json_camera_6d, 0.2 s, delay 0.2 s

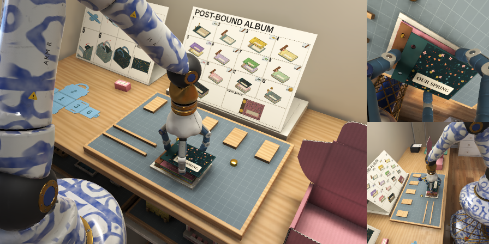R 2 85 817, 0 78 63, 82 35 -44, 93, tips 0 -53 147, 47 27 147, -48 28 146. Base. Camera 658, 0 -78 -63
{"arm": {"position": [0.002, 0.085, 0.817], "rotation": [0.566, -0.519, 0.640, 0.824, 0.355, -0.442], "gripper": 0.093, "thumb": [0.000, -0.053, 0.147], "index": [0.047, 0.027, 0.147], "middle": [-0.048, 0.028, 0.146]}, "base": [0.000, 0.000, 0.000]}

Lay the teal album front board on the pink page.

{"arm": {"position": [-0.003, 0.083, 0.820], "rotation": [0.565, -0.520, 0.641, 0.825, 0.354, -0.441], "gripper": 0.078, "thumb": [0.000, -0.047, 0.146], "index": [0.034, 0.022, 0.146], "middle": [-0.035, 0.023, 0.146]}, "base": [0.000, 0.000, 0.000]}
